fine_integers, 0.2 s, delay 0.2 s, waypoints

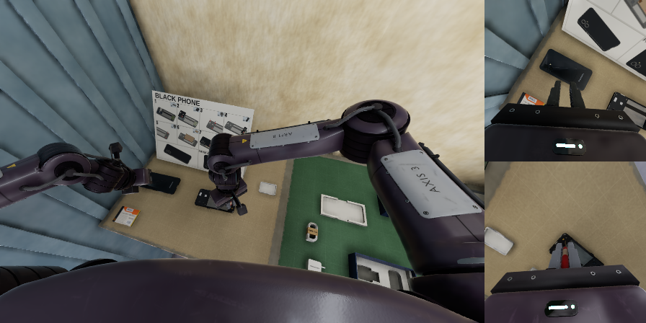R 364 72 915, -1 0 -100, -62 78 0, 10. L 402 382 970, 44 12 -89, 26 -97 0, 17. Base. Head 5 54. Camera 128 10 1510, 58 5 -81, 9 -100 0
36418,7204,91485,10282,-29609,-30,1047,40215,38240,96998,-29728,-3874,-7090,1744,0,0,0,886,9422

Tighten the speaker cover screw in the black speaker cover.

37457,7102,91623,20886,-23349,-38,14,40179,38232,97064,-29730,-3879,-7100,1744,-4,-6,-5,911,9425
